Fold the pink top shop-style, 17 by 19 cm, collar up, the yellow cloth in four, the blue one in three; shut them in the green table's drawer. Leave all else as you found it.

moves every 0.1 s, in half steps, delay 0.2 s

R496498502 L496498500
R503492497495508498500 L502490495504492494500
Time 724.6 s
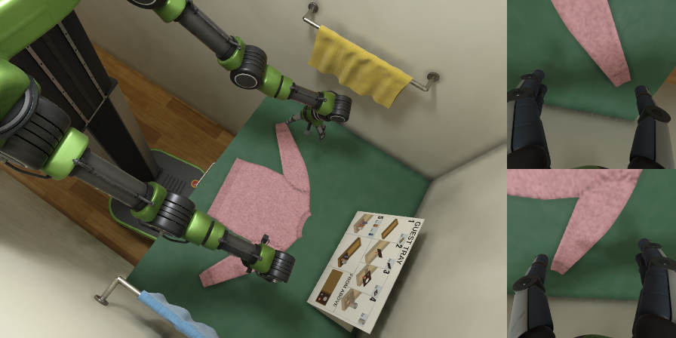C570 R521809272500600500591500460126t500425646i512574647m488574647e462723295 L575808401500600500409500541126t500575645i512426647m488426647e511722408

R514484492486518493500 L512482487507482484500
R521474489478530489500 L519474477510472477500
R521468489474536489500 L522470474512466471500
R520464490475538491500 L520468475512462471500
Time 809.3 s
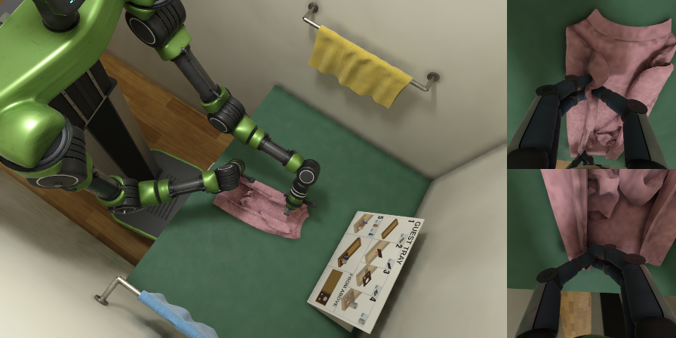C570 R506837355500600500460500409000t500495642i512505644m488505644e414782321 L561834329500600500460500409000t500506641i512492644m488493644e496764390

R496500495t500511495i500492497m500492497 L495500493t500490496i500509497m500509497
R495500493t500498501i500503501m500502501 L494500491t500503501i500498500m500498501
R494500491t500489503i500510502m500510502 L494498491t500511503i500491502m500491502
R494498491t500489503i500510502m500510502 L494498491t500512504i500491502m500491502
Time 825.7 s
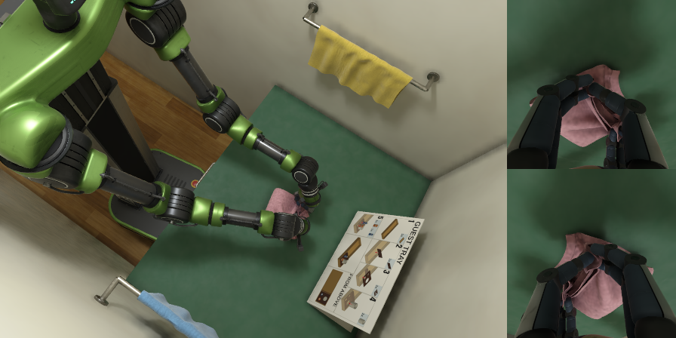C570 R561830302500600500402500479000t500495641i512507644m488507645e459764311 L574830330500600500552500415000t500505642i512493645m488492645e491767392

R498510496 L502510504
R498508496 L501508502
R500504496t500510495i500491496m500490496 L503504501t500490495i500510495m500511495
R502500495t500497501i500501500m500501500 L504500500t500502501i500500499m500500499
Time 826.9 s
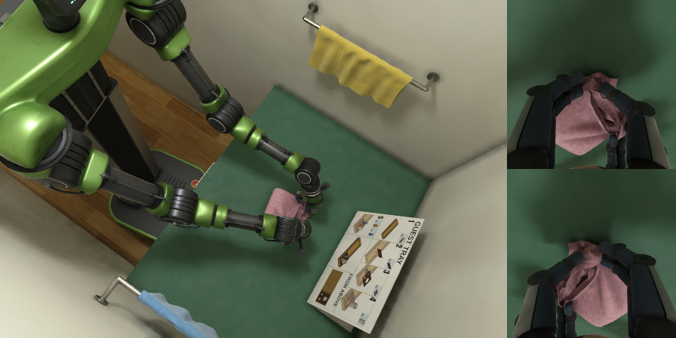C570 R563833299500600500402500479025t500478645i512520646m488520647e462761309 L577833330500600500552500415025t500522646i512480647m488480647e494765391

R507498495 L508498499
R509496494 L507496497
R514492492 L515492494
R517490489 L521490494
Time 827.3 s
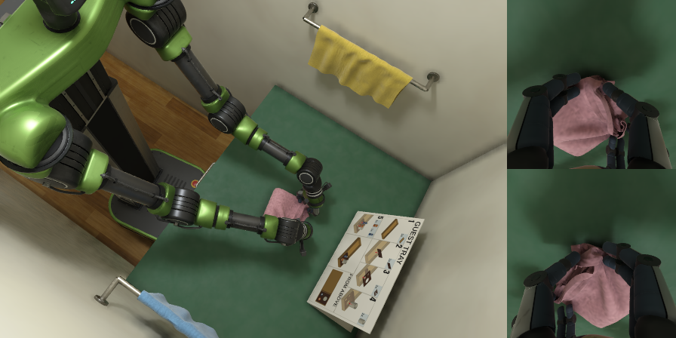C570 R564833298500600500402500479033t500475646i512524646m488524647e463760309 L578833330500600500552500415032t500525646i512476647m488476647e496764390

R516484487 L522486495
R514480486 L520480501
R504470483 L514470507
R495462483 L510462513
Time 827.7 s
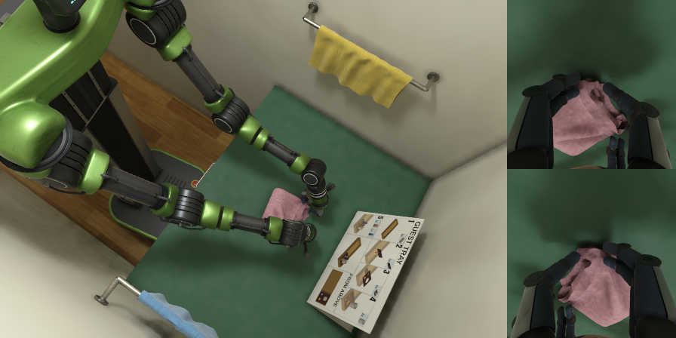C570 R567832296500600500402500479033t500474646i512525646m488525647e466757308 L581832329500600500552500415033t500526646i512476647m488475647e499761389

R490452480 L508454519
R486450477t500496500i500504500m500504500 L507450523t500504500i500496500m500496500
R486452476500502500500t500495500i500505500m500505500 L508452525500498500500t500506500i500494500m500495500
R486456477500504500500t500496500i500504500m500504500 L508454525500496500500t500503500i500496500m500497500
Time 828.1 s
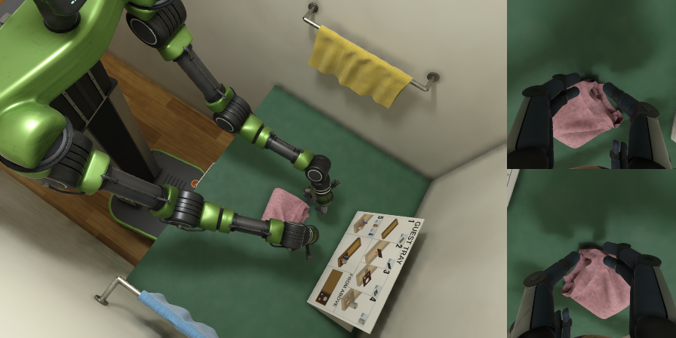C570 R567825293500600500402500479034t500474646i512525646m488525647e466757307 L584826331500600500552500415033t500526646i512476647m488475647e500760389

R485458478500508500500t500490500i500510500m500510500 L504458526500492500500t500510500i500490500m500490500
R481462480500510500500t500486500i500514500m500514500 L502460525500490500500t500514500i500486500m500485500
R477462481500512500500t500487500i500513500m500513500 L496462528502488499500i500487500m500487500
R474464483500512500500 L492464529500488500500
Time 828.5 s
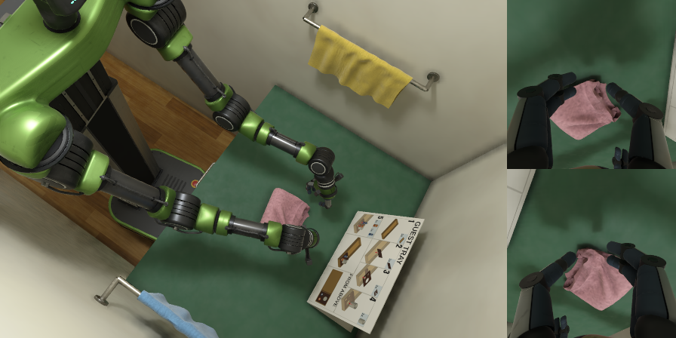C570 R565818289500600500402500482049t500466646i512532647m488532647e464759305 L586818335500600499554499416049t500533646i512468647m488468647e500762391

R470464484500512500500 L489466532501488502500
R464468486500512500500 L488466533500488500500
R462468487500512500500 L484466535500488500500
R458470487500512500500 L480468536500488500500
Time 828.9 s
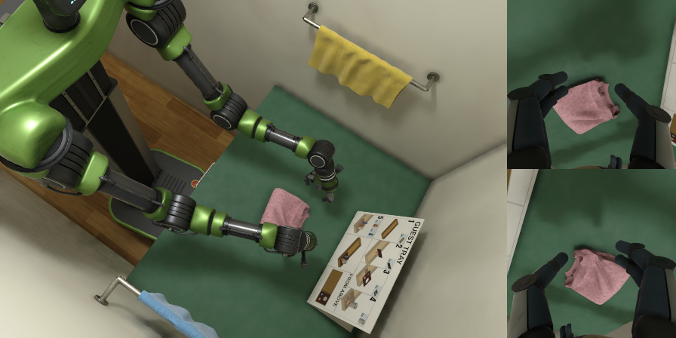C570 R561813286500600500401500489070t500456646i512543647m488543647e460762305 L585813340500600500560500420069t500544646i512457647m488458647e498764394

R456470488500512500500 L478468537500486500500
R454472488500512500500 L475472538501486502500
R453474491500512500500 L474474537502488499500
R453478491501510502500 L474476537502488499500
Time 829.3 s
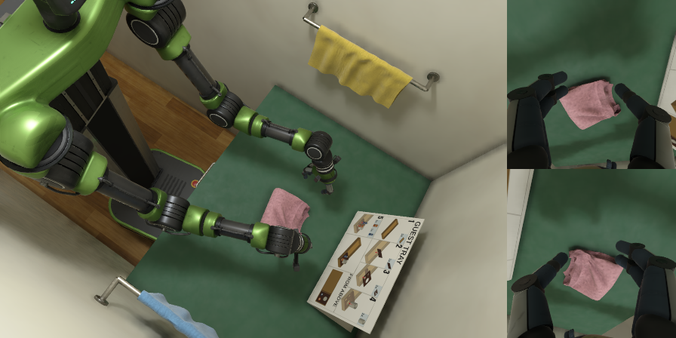C570 R555808284501600500400501495070t500456646i512543647m488543647e455766305 L582808346500600499566499425069t500544646i512457647m488458647e494767397

R458482493501508502500 L474480532500490500500
R465486493500508500500 L477484529501492502500
R472490496 L482488520
R481494497 L488492513500496500500
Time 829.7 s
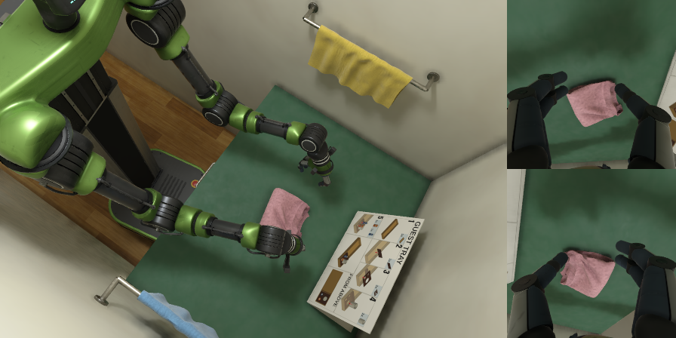C570 R548805283501600500400501501070t500456646i512543647m488543647e449769306 L579804351500600500570500429069t500544646i512457647m488458647e490770400

L494496507500498500500
hold
R496498500
L498498501
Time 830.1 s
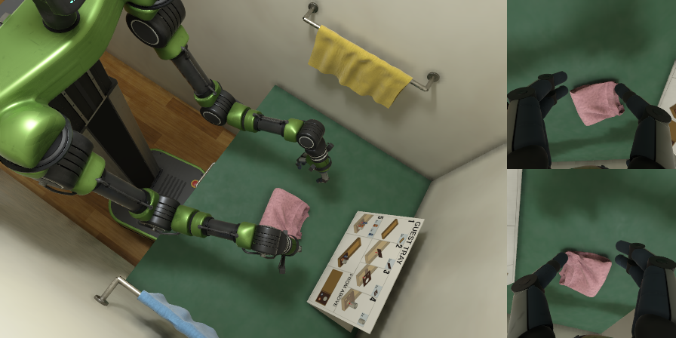C570 R545803282501600500400501503070t500456646i512543647m488543647e447771306 L577803354500600500572500431069t500544646i512457647m488458647e488771401

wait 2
B498501499
B491504497
B481509494
B471514491
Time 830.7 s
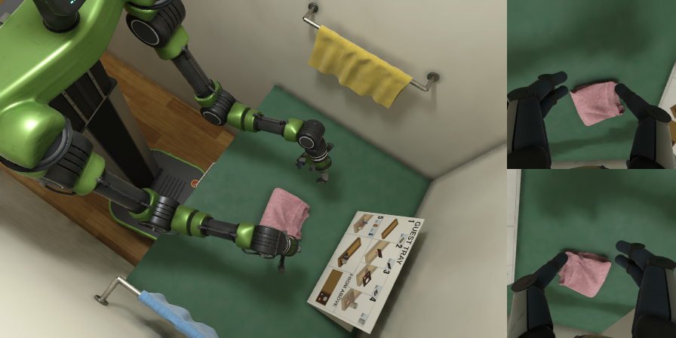C570 R544804282500600500400500503070t500456646i512543647m488543647e446771306 L576803354500600500572500430069t500544646i512457647m488458647e488771401

B463518489
B455522487
B449525484
B445527483
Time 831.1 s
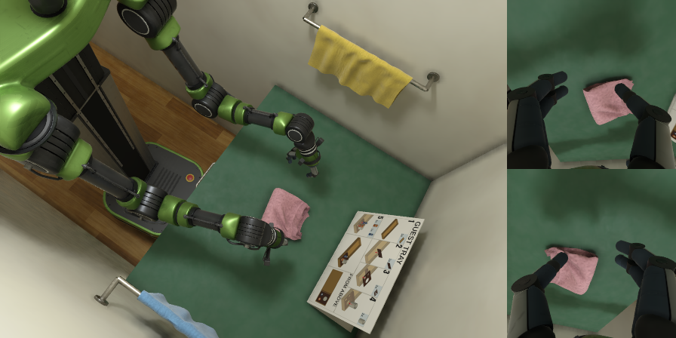C570 R534804288501600500400501506070t500456646i512543647m488543647e436771315 L567803359500600500570500429069t500544646i512457647m488458647e480772409

B443529482
B442529482
B442529481
B444528482
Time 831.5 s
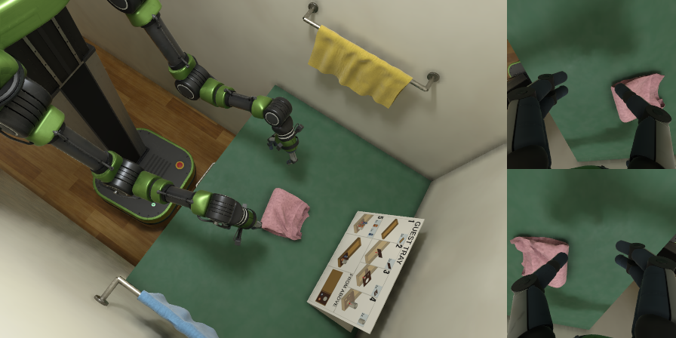C570 R509803305501600500401501512070t500456646i512543647m488543647e416771334 L547803374500600500566500425069t500544646i512457647m488458647e465771426

L498498501 B448526484
B453523486
B460519487
B468516489
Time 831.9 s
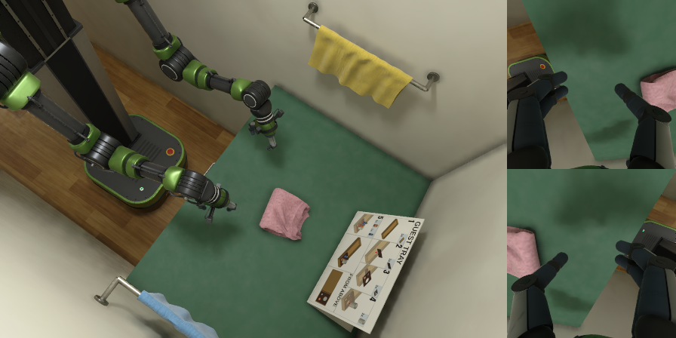C570 R488803321501600500401501517070t500456646i512543647m488543647e396771355 L529803388500600500562500421069t500544646i512457647m488458647e450771444

B477511493
B486507496
hold
hold
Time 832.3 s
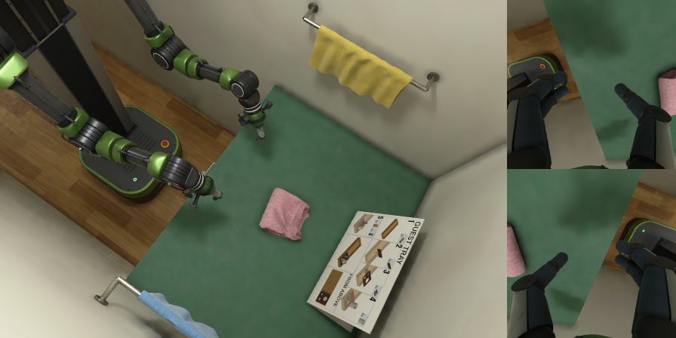C570 R477803330501600500402501520070t500456646i512543647m488543647e385771368 L520803395500600500559500420069t500544646i512457647m488458647e442771455

R499500498
hold
hold
hold
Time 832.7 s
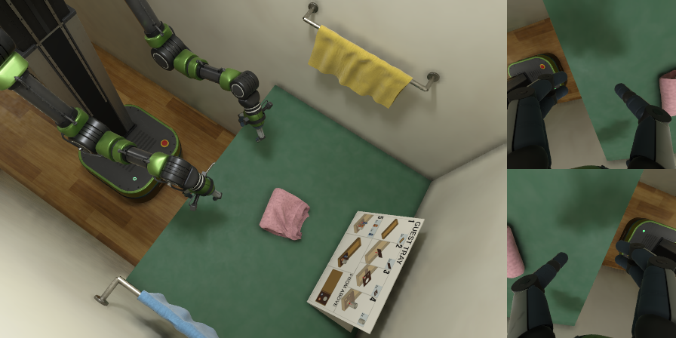C570 R477804329500600500402500520070t500456646i512543647m488543647e384771369 L521803395500600500559500419069t500544646i512457647m488458647e441771456

hold
hold
hold
hold
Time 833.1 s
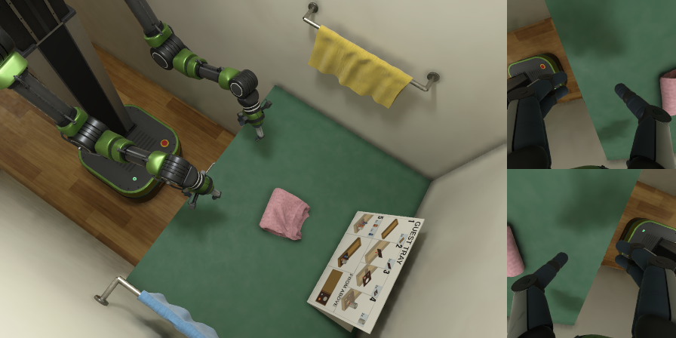C570 R477803330501600500402501520070t500456646i512543647m488543647e384771370 L520803395500600500559500420069t500544646i512457647m488458647e441771456

hold
hold
hold
R493498503 L493498503
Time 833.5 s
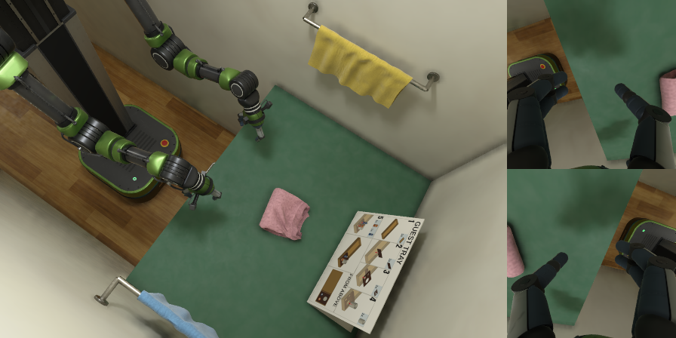C570 R477803329501600500402501520070t500456646i512543647m488543647e384771370 L520803395500600500559500419069t500544646i512457647m488458647e441771456

R487498505499500498500 L488498507499500498500
R475500512498498496500 L476500514498502496500
R463500520496498495500 L463500520498502494500
R448502526495498493500 L447504528495502493500
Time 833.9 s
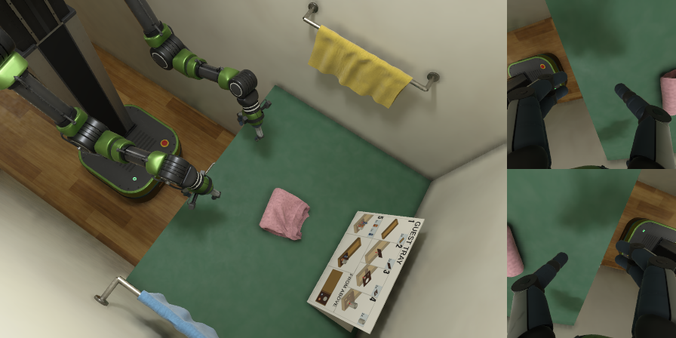C570 R476803330501600500402501520070t500456646i512543647m488543647e384771370 L519803396500600500559500419069t500544646i512457647m488458647e440772457

R436506533494498491500 L436506535494502490500
R426510537494496490500 L428510540493504488500
R423514538491496489500 L422514542493504488500
R423518538491496489500 L422516542493504488500
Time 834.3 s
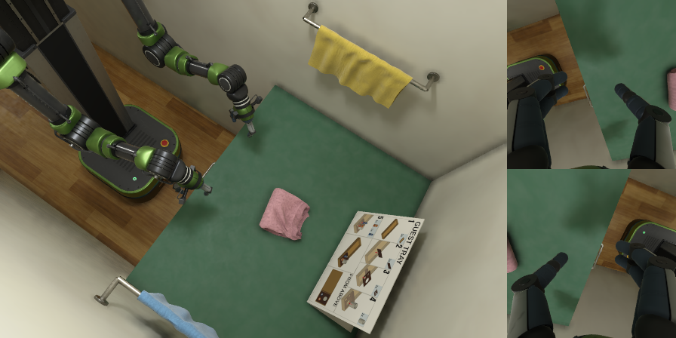C570 R468804334505600497402506518070t500456646i512543647m488543647e375776374 L511804400505600497558495419069t500544646i512457647m488458647e432776462

R423520538491496489500 L424520542493504488500
R426522537493496488500 L425522539493504488500
R428524536493496488500 L427526538493504488500
R430528535494496490500 L431528537493504488500
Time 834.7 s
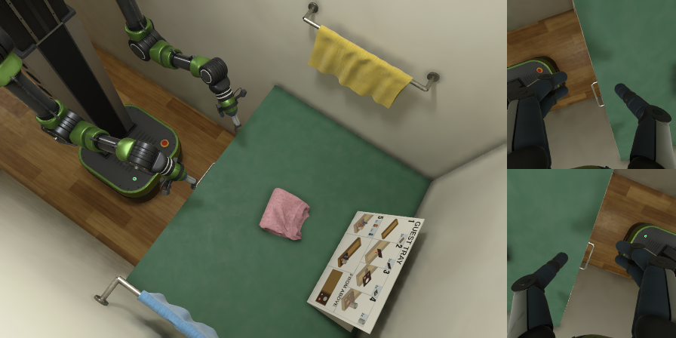C570 R455807340512599492402513515070t500456646i512543647m488543647e359781382 L499807407512599492556487418069t500544646i512457647m488458647e418781472

R432528534492496490500 L433530536493504488500
R434530533491496489500 L434530535493504488500
R436532533491498489500 L436534535493504488500
R439540531490498487500 L437538532493504488500
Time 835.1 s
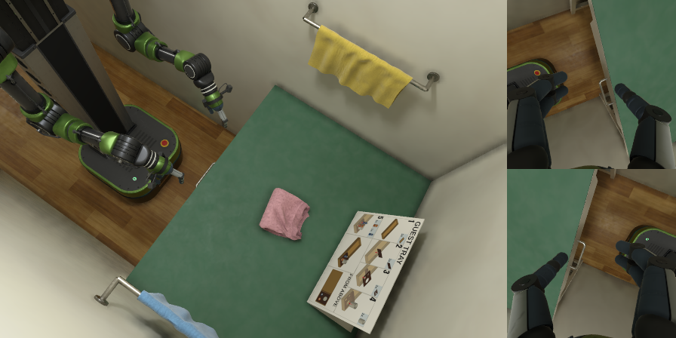C570 R444812346519598488403520512070t500456646i512543647m488543647e343783390 L488811413519597488552480417069t500544646i512457647m488458647e403783483

R441544530490498487500 L439544531492504486500
R442552528490496487500 L441550530494502485500
R442556528491496489500 L443556530494502485500
R444562527491496489500 L445562529492504486500
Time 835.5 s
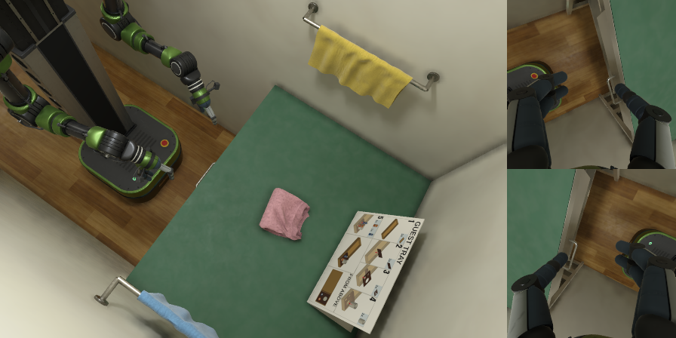C570 R436817350525595484404527510070t500456646i512543647m488543647e327781397 L479817417525596484549473417069t500544646i512457647m488458647e389781493

R446566526490498487500 L447566528492504486500
R452568524490498487500 L452568526492502486500
R455566523491498489500 L455568523493502488500
R463560520494498490500 L463560520494502490500
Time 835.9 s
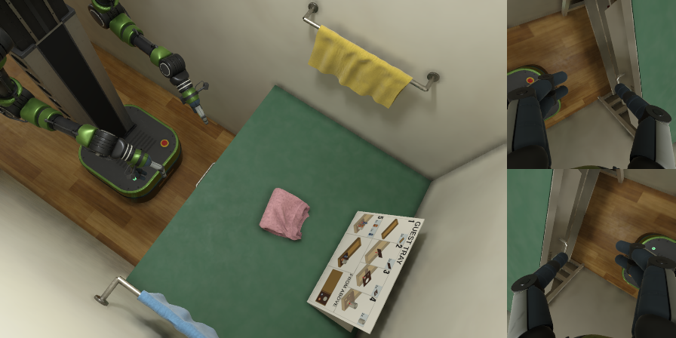C570 R426828355533592479406535506070t500456646i512543647m488543647e314777403 L469828423533592479545465418069t500544646i512457647m488458647e378777503

R469552515494498491500 L469552515494502491500
R479538511 L479538511497502493500
R485526506497498497500 L486526508
L493514505
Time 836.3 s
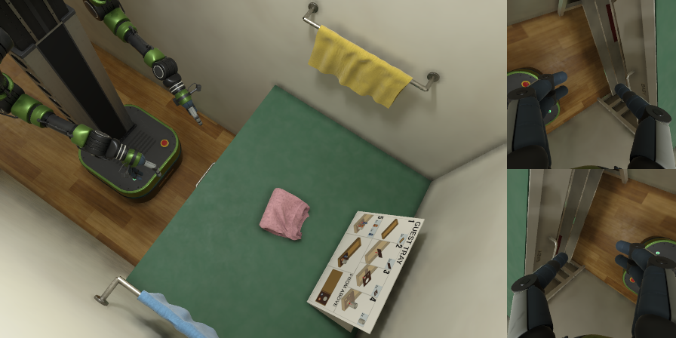C570 R420838358538589475409540503070t500456646i512543647m488543647e307774405 L463838426538589475541460418069t500544646i512457647m488458647e373773509

R496506502499500498500
hold
hold
hold
